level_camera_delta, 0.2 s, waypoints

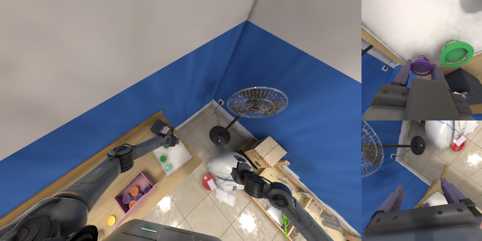R 313 739 45, 7 91 42, -16 42 -89, 94. L -56 1008 266, 5 96 27, -99 0 16, 54. Base. Head 10 66. Camera 1046, 0 91 41, 100 0 0

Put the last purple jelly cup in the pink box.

R500500500 L500493500500500500497 B500500500 E500500
